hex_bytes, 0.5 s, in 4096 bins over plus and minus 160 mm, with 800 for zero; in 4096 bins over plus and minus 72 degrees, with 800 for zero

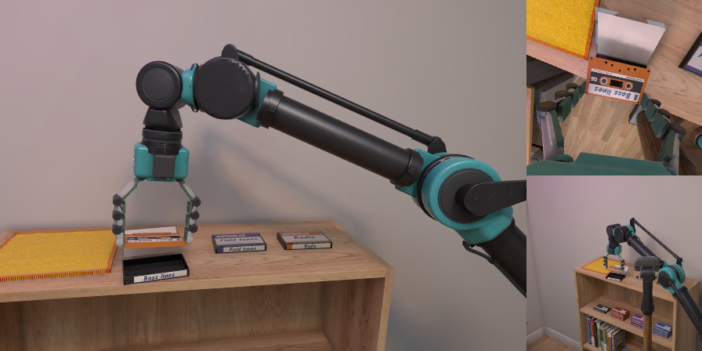R -175 231 582, -7 100 -1, 92 7 38, 99. Camera 302, 1 19 98, 100 -5 0

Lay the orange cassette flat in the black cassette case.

7EE82BA037A87A7805363
